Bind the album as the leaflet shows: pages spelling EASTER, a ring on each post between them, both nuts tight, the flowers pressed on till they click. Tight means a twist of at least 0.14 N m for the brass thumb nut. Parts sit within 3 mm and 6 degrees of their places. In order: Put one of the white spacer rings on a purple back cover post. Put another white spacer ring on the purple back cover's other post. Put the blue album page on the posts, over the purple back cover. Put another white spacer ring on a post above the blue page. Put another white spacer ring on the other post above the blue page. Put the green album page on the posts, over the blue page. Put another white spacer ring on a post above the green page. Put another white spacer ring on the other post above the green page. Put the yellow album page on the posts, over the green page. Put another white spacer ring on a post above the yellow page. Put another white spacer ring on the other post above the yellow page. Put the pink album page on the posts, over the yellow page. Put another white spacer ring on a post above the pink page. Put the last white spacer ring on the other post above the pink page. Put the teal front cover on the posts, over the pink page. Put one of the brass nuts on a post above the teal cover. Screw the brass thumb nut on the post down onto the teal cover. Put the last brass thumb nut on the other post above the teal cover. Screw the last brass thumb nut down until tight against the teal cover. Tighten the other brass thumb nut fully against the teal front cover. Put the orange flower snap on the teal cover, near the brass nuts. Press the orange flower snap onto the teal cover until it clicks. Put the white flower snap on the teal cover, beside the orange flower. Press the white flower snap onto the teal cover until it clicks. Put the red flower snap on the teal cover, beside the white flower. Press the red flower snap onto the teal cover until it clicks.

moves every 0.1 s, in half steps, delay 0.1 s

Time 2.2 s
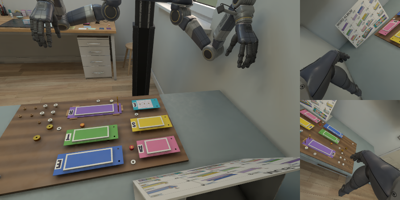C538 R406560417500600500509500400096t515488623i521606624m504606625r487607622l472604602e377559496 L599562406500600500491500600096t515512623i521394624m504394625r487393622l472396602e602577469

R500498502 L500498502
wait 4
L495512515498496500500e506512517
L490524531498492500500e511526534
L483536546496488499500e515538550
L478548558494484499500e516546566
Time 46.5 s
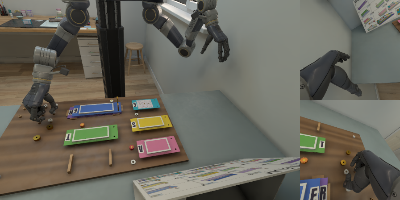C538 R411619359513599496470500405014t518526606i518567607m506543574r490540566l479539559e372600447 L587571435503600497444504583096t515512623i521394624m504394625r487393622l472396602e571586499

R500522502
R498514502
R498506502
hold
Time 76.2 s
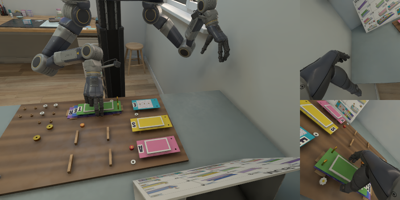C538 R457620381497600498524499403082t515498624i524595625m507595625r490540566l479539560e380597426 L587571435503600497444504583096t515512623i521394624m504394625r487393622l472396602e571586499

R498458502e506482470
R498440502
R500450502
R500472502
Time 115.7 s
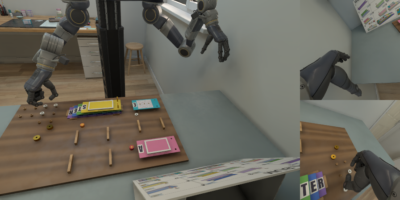C538 R405610370510599493443500418015t517526606i517567608m506544574r490540566l479539560e369598448 L587571435503600497444504583096t515512623i521394624m504394625r487393622l472396602e571585499

R472534496500510500500t500502500i500499500m500500499r500500498l500500498
R490528500t500501501i500502501m500500502r500500502l500500501
R498516500
R500506502
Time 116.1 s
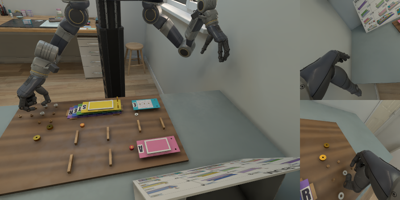C538 R398617368511599491436500423013t517527606i517566608m506544573r490540565l479539558e371600453 L587571435503600497444504583096t515512623i521394624m504394625r487393622l472396602e571585499

hold
hold
hold
hold
R502514502
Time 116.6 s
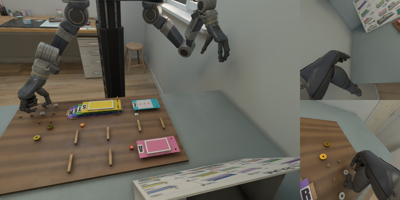C538 R398618368511599491436500423014t517527606i518567608m506544575r490540566l479539559e371601454 L587571435503600497444504583096t515512623i521394624m504394625r487393622l472396602e571586499

R506526499
R504528501
R500522502
R498514502
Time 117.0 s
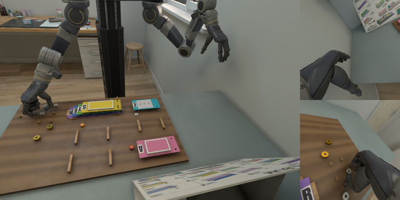C538 R399623368511599491436500423014t517527606i518567608m506544575r490540566l479539559e373602456 L587571435503600497444504583096t515512623i521394624m504394625r487393622l472396602e571586499

R500506502
R498502502
R498500500
hold
Rt500504500i500495500
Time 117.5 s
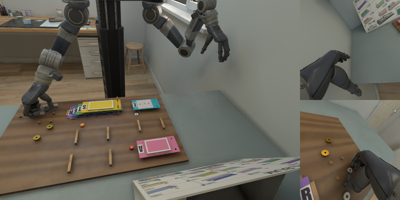C538 R399625368511599491436500423014t517527606i518567608m506544575r490540566l479539559e374603457 L587571435503600497444504583096t515512623i521394624m504394625r487393622l472396602e571585499

Rt500505500
Ri501494500
Rt501503500i501494500
Ri501494500
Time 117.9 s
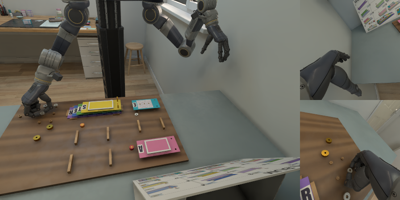C538 R399625368511599491436500423008t517531607i518562608m506544575r490540566l479539559e374603457 L587571435503600497444504583096t515512623i521394624m504394625r487393622l472396602e571586499

Rt500502500i500494500
Rt500499499i500498498m500500499r500500499
Rt500500499m500500497r500500497l500500498
hold
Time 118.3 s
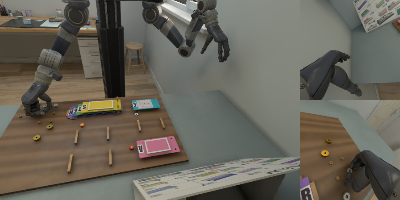C538 R399624368511599491436500423005t517531607i518558609m506544574r490540566l479539559e374603457 L587571435503600497444504583096t515512623i521394624m504394625r487393622l472396602e571585499

Rt500503499i500497499m500500497r500500497l500500497
Rm500500497r500500497
Rm500500497r500501498l500501498
Rr500501498
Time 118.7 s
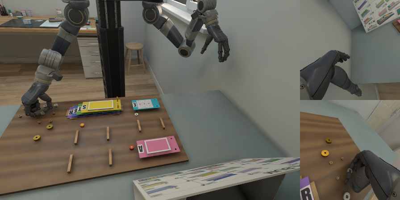C538 R399624368511599491436500423004t517533606i518558608m507544570r490540562l478539556e374603457 L587571435503600497444504583096t515512623i521394624m504394625r487393622l472396602e571586499

Ri501496499
hold
hold
R500496502
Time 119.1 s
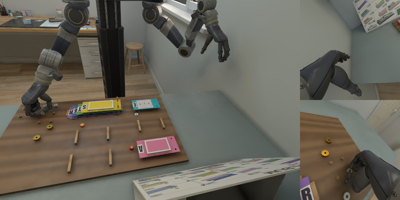C538 R399624368511599491436500423004t517533606i518558609m507544569r490541561l478540555e374603457 L587571435503600497444504583096t515512623i521394624m504394625r487393622l472396602e571586499

R500488502e492494493
R500468502e486488483
R500446502e481484469
R521438504498496500500e487482456
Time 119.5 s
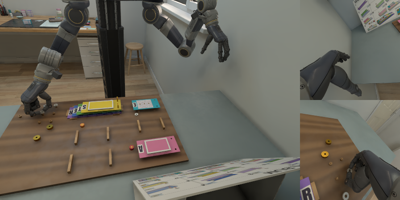C538 R399621368511599491436500423004t517533606i519558609m507544569r490541561l478540555e372602455 L587571435503600497444504583096t515512623i521394624m504394625r487393622l472396602e570585499

R553438509500492500500e493482438
R583456515500488500500e508488431
R600480518500486500500e523496436
R606494518500484500500e532500438
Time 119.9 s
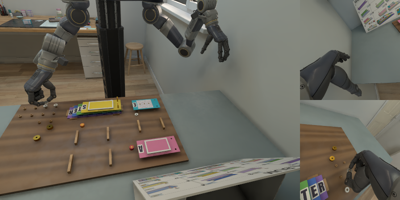C538 R412609370511599491442499419004t517533606i519558609m507544569r490541561l478540555e373598440 L587571435503600497444504583096t515512623i521394624m504394625r487393622l472396602e571585499

R608498518500484500500e540500436
R606500518500484500500e546498435
R607500520500484498500e552496436
R608500518500484498500e560494436
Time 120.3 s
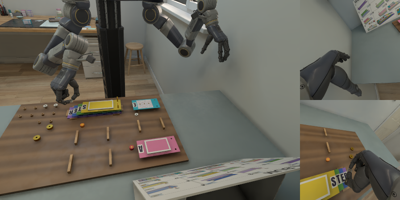C538 R433609373511599493450499413004t517533606i519558609m507544569r490541561l478540555e380598429 L587571435503600497444504583096t515512623i521394624m504394625r487393622l472396602e571585499

R608498518502484500500e566492437
R606498518502484500500e571490442
R606500518500482500500e575488449
R596500518500484498500e569488461
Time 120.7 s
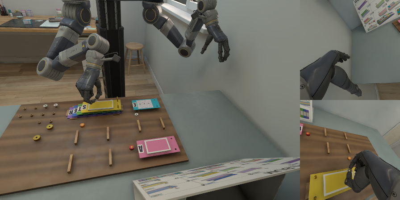C538 R457608377512599495461500408004t517533606i519558609m507544569r490541561l478540555e394596415 L587571435503600497444504583096t515512623i521394624m504394625r487393622l472396602e571586499

R579498516500488498500e559488471
R555498511500492498500e543490481
R534498505500494498500
R515500503
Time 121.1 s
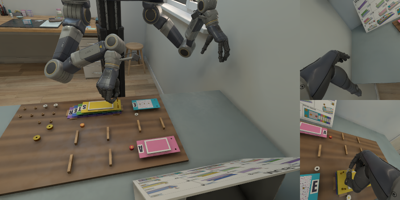C538 R475609380513599496470500405004t517533606i519558609m507544569r490541561l478540555e407594408 L587571435503600497444504583096t515512623i521394624m504394625r487393622l472396602e571585499

R505500503
hold
hold
hold
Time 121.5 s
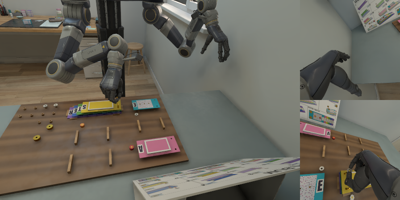C538 R478609380513599496471500404004t517533606i519558609m507544569r490541561l478540555e409593407 L587571435503600497444504583096t515512623i521394624m504394625r487393622l472396602e571586499

R496510499
R496520499
R496518499
R496512499
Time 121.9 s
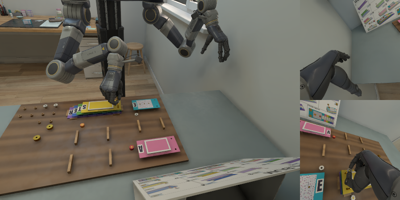C538 R477611380513599496471500404004t517533606i519558609m507544569r490541561l478540555e408594409 L587571435503600497444504583096t515512623i521394624m504394625r487393622l472396602e571586499

R498508500
R498506500
R498504502
R498506502
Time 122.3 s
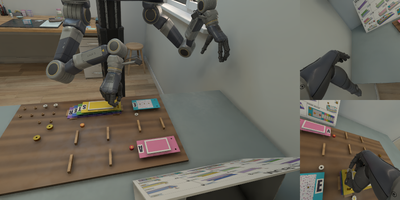C538 R477613380514599496471500404004t517533606i519558609m507544569r490541561l478540555e407595410 L587571435503600497444504583096t515512623i521394624m504394625r487393622l472396602e571586499

R498510500
R498510500
R498518500
R498524500t500501500i500497498
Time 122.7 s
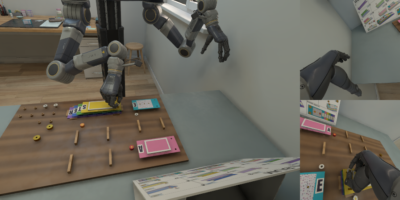C538 R477615380514599496471500404004t518533606i519558609m507544569r490541561l478540555e407596411 L587571435503600497444504583096t515512623i521394624m504394625r487393622l472396602e571586499

R498518500t500501500i500499499
R498508500t500499500i500501500
Rt500497500i500503500
Rt500496500i500504500
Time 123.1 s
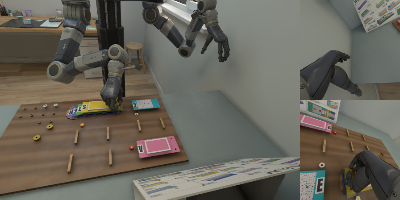C538 R477619379513599496471500404004t518532607i519558608m507544569r490541561l478540555e406598413 L587571435503600497444504583096t515512623i521394624m504394625r487393622l472396602e571586499

R498500502t500493501i499509500m500500502r500500502l500500501
Rt500497500m500500504r500499503l501499503
Rt500499499i499505499m500500504
Rm500500503r500500502l501499503
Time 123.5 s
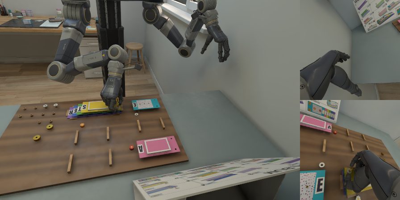C538 R477619380513599496471500404014t518526607i518567609m507544571r490540563l479540557e406598413 L587571435503600497444504583096t515512623i521394624m504394625r487393622l472396602e571586499

R498496500i500500499m500500502r500500502
R498486500l500500501e502490489
R497476503e505486485
R486462503500504500500r500500501
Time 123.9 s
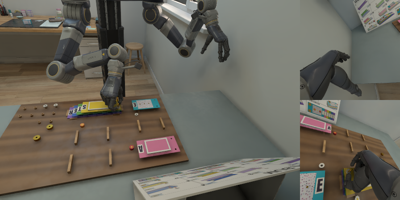C538 R477617380513599496471500404014t518527606i518567607m507544574r490540565l479539559e406597412 L587571435503600497444504583096t515512623i521394624m504394625r487393622l472396602e571585499

R472454502500508500500
R441468502500514500500e474496501
R415484502500518500500e434478500
R401494505500520500500e411462496
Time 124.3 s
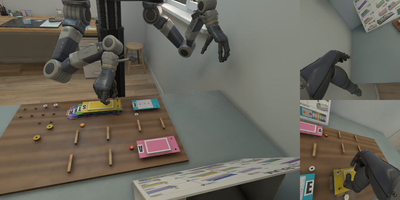C538 R466610380513599495462500407014t518527606i518567607m507544574r490540566l479539559e399594410 L587571435502600497444504583096t515512623i521394624m504394625r487393622l472396602e571586499

R397498506500522500500e410468511
R399500505500522502500e419486532
R403500504500520502500e428496548
R403500504500520500500e432500557
